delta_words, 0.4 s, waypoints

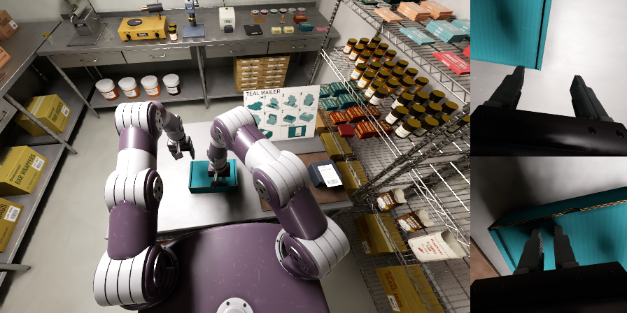R -69 817 413, 0 100 0, -100 0 -3, 20. L -241 754 506, 0 100 0, -100 0 -5, 70. Base. Head -8 56. Camera 901, 0 83 56, 100 0 0

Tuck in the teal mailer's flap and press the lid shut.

R up 9 away 1 tipaway 0 L left 8 down 1 near 8 ccw 2 B500500500
